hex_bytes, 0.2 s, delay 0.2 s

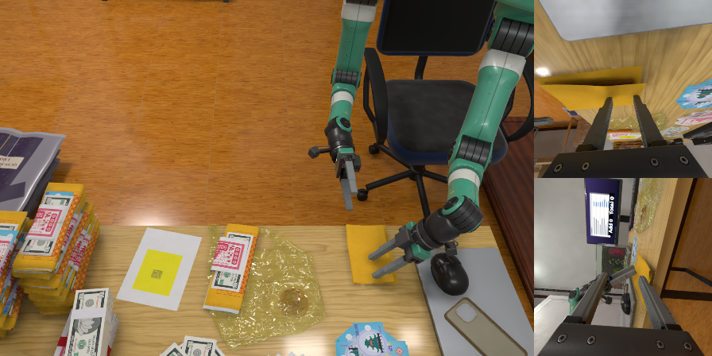R 236 929 725, 4 2 -100, 0 100 2, 58. L 282 969 557, -56 83 -2, 3 0 -100, 38. Base. Camera 998, 2 76 65, 100 -2 0

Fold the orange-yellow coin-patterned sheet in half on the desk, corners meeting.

7888BA80180B7FC80746681D80582D80080080087F800800800
